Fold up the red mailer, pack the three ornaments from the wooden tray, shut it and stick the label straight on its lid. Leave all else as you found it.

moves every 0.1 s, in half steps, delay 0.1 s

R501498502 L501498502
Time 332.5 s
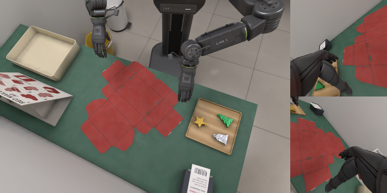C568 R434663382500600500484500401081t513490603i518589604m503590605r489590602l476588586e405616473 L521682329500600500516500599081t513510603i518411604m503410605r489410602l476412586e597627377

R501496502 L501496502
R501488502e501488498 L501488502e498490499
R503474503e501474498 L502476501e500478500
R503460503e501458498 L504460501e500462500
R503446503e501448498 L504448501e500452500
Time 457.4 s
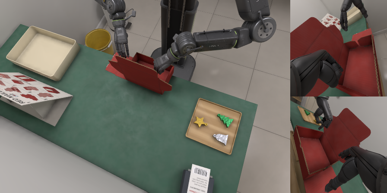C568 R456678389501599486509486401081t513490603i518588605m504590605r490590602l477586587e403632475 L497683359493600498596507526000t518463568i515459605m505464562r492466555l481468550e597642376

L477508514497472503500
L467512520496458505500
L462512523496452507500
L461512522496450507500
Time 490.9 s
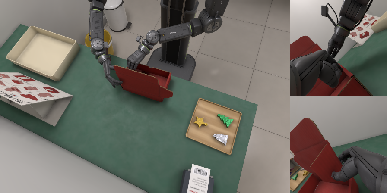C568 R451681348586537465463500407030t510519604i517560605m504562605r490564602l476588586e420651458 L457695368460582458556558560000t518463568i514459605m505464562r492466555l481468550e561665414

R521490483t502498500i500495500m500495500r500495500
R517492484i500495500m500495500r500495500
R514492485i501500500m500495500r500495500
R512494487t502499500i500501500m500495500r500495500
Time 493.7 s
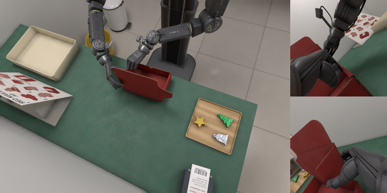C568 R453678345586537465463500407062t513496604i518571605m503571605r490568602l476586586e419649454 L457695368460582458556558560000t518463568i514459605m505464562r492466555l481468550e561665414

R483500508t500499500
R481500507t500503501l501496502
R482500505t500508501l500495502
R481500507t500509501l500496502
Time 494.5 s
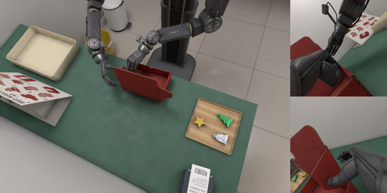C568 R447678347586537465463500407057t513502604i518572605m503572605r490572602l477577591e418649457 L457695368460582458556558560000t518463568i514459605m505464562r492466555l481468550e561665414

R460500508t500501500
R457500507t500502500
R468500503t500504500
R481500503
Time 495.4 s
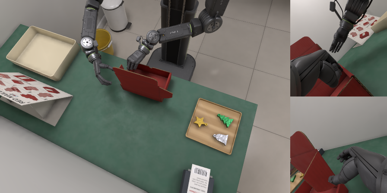C568 R439678349586537465463500407053t513507605i518572605m503572605r490572602l477574592e417648458 L457695368460582458556558560000t518463568i514459605m505464562r492466555l481468550e561665414

R463488515 L503494497
R454486523500496506500 L501480496i505524486
R457488527501490513500 L505466497i502510494
R466490532503484519500 L530456498503498497500i499496503
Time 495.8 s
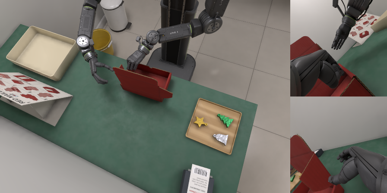C568 R434677351586539466464499407052t513507605i518572605m503572605r490572602l477574592e416647459 L457694367462583459557556560000t518464568i517474597m505464562r492466555l481468550e562665413

R472492534504480524500e465466505 L561454496508494494500i498488506
R476494533505476528500 L594456491511490491500i498490505
R478496533504476530500 L616456487513488489500e589488487
R478498535504474530500 L628456486516486488500i499497501e596484485
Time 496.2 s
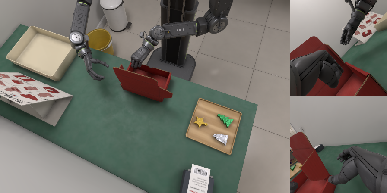C568 R429676356583550476474497403052t513507605i518572605m503572605r490572602l477574592e411643461 L466687366466586461557552564000t518463568i515462604m505464562r492466555l481468550e568665412

R478498535504474530500 L633458483516486486500
R478498535504474530500 L632464475519484485500
R478498535504474530500 L629474461521484483500
R478498535504476530500 L627482446526480482500e579464462
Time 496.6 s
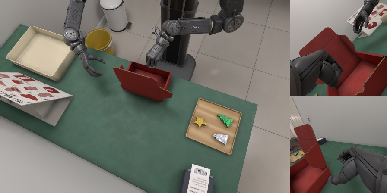C568 R425676362576564488488496401052t513507605i518572605m503572605r490572602l477574592e406638462 L487681363475591467555541573000t518463568i514460604m505464562r492466555l481468550e583662410

R480498534504476530500 L625490437530480483500e574460452
R480498534504476530500 L625492431530478481500e571456447
R480496534504476530500 L626494429532478482500e566454448
R486498529500480531500 L624496427530476481500e565448447
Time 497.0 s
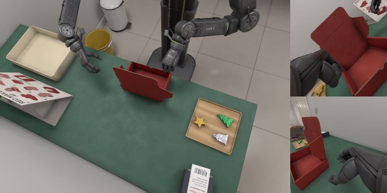C568 R421677368565576499502497400052t513507605i518572605m503572605r490572602l477574592e403633463 L506680354486597480549524584000t518463568i514460604m505464562r492466555l481468550e595656403

R492500523495488532500 L624496427530476481500e562444451
R500500515489496532500 L622496422527478485500
R506500508485502531500 L617498416522480488500
R511502505481506532500 L609500408515482492500
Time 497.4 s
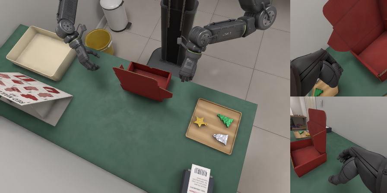C568 R419677371551586501508496400052t513507605i518572605m503572605r490572602l477574592e401629466 L526679342497600495540506591000t518463568i514460604m505464562r492466555l481468550e605647396

R512502503479508531500 L600504401508484494500
R512502503477508531500 L596504396503486497500
R512502501477508531500 L594506393501488498500
R514502502477508531500 L594506393498488499500
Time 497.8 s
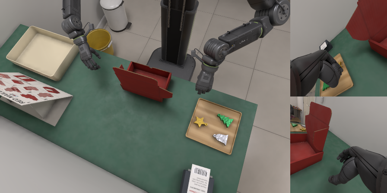C568 R420678371535593489506486401052t513507605i518572605m503572605r490572602l477574592e400627471 L541680327500600500533500595000t518463568i514460604m505464562r492466555l481468550e612639391

R514502502479508531500 L594506393498488499500
R514502502479508531500 L594506393498488499500
R514502502479508531500 L594506393498488499500
R512502501477508531500 L594506393498488499500
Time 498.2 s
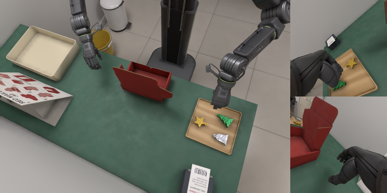C568 R421679371518596477505476403052t513507605i518572605m503572605r490572602l477574592e401628475 L556682310500600501527499596000t518463568i514460604m505464562r492466555l481468550e615634387

R512504503479508530500 L589506398498488499500
R508502502483506522500 L564504427
L536502460498494499500
L514500485
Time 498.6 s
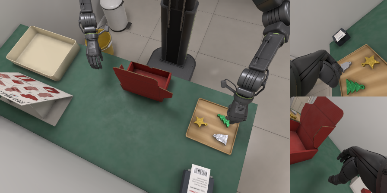C568 R422679370503594467506467406052t513507605i518572605m503572605r490572602l477574592e406634479 L569683295500600501521499598000t518463568i514460604m505464562r492466555l481468550e613631381

hold
hold
hold
hold
hold
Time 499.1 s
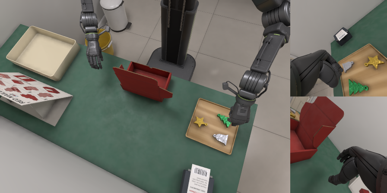C568 R422679370502594466506466406052t513507605i518572605m503572605r490572602l477574592e407635480 L570683293500600500520500598000t518463568i514460604m505464562r492466555l481468550e613631381

L499500504
R499500504
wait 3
Li500499500
Lt500500506i499492502m500500503
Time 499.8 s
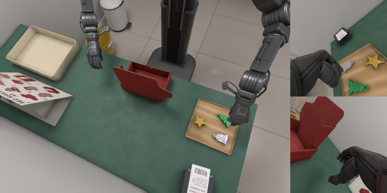C568 R422679370502594466506466406052t513507605i518572605m503572605r490572602l477574592e407635480 L569683294500600500520500598000t518463568i514460604m505464562r492466555l481468550e613632381

Lt498507524i500476504m500496519
Lt496528536i500461502m499477537l501500500
Lt496543529i504461498m499456538
Lt497540513i505473496m498453523
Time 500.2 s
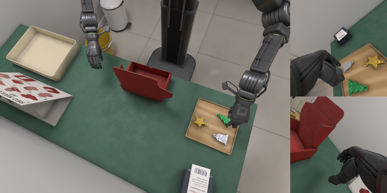C568 R422679370502594466506466406052t513507605i518572605m503572605r490572602l477574592e407635480 L569683294500600500520500598022t515476598i514430608m503454591r492466555l481467550e613632381

Lt499525500i505487497m502467507
Lt499511498m502484500
hold
hold
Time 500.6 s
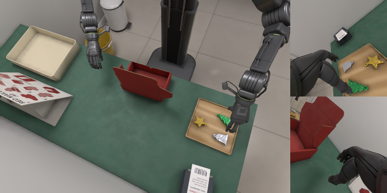C568 R422679370502594466506466406052t513507605i518572605m503572605r490572602l477574592e407635480 L569683294500600500520500598081t513510603i519411604m505412606r492466555l482468550e613632381

L498524477500512500500t500493501i500503501m500503500
L498550449500522500500t500488501i500508501m500509500
L495572428500532500500t500488501i500512501m500512500
L495578420498534499500t500488500i500511500m500512500
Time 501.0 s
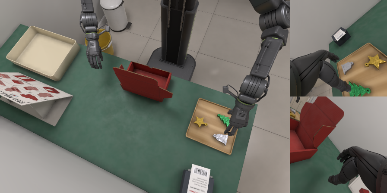C568 R422679370502594466506466406052t513507605i518572605m503572605r490572602l477574592e407635480 L569688289500600501527499596073t513502604i519417606m505416605r492466555l482468550e610633379

L495578428498530501500t500495500i500510500m500510500
L497574443498524501500t500495500i500504500m500505500
R501498504 L497568466498516499500i500499500m500501500
L499562483t500491500i500501500m500502500
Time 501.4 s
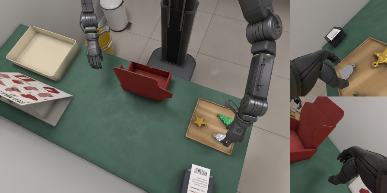C568 R422679370502594466506466406052t513507605i518572605m503572605r490572602l477574592e407635480 L568700278499600501542499591054t513494604i519427606m505427605r492466555l482468550e597636369

L499552496t500499500
L500542500t500495500m500503500
L499528502t500503500m500501500
hold
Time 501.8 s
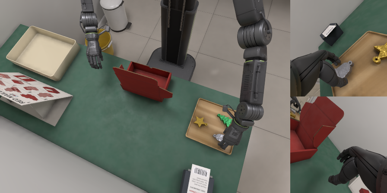C568 R422679370502594466506466406052t513507605i518572605m503572605r490572602l477574592e407635480 L568708277500600501544500590048t513489605i519428606m505429605r492466555l482468550e589637365

hold
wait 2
Lt500497500i501502500m500503500
Lt500495500i501504500m500505500
Li500504500m500505500
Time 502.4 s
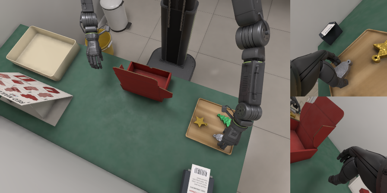C568 R422679370502594466506466406052t513507605i518572605m503572605r490572602l477574592e407635480 L568710277500600500544500590050t512491605i520429606m505430605r492466555l482468550e587637365

Lt500496500i500504500m500505500
Lt500496500i500505500m500505500
Lt500496500i500505500m500505500
Lt500496500i500506500m500505500
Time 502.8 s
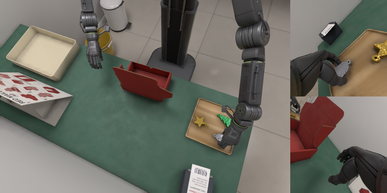C568 R422679370502594466506466406052t513507605i518572605m503572605r490572602l477574592e407635480 L568710277500600500544500590038t513486605i520434606m505436605r492466555l482468550e587637365

Lt500501500i500506500m500501500
Li500506500
Lt500496499i500502499m500503499
Lt501488498i499503499m500505498r500500499l500499499
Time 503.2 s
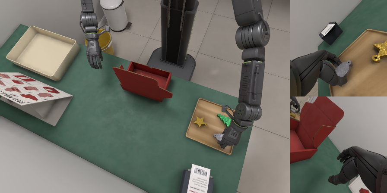C568 R422679370502594466506466406052t513507605i518572605m503572605r490572602l477574592e407635480 L568710277500600500544500590036t512487605i520440606m505438606r492466555l482468550e587637365

Lt502482497i499505499m500508498r500500497l501500498
Lt501483497i499507499l501500498
Li499508498m500508498l501500498
Lm500509497r500500498l501500498
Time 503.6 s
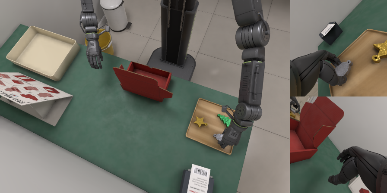C568 R422679370502594466506466406052t513507605i518572605m503572605r490572602l477574592e407635480 L568710277500600500544500590032t513484604i520440606m505439605r492466553l482467548e587637365

Lr500500498
Lr500500498l500500498
hold
Lr500500498l500500498
L499494502
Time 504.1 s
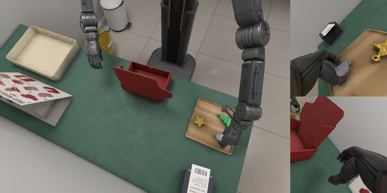C568 R422679370502594466506466406052t513507605i518572605m503572605r490572602l477574592e407635480 L568710277500600500544500590032t513484604i520440605m505440605r492467550l482467546e587637365

L499482502
L501462502
L500438506r500499499l500499499
L496420513
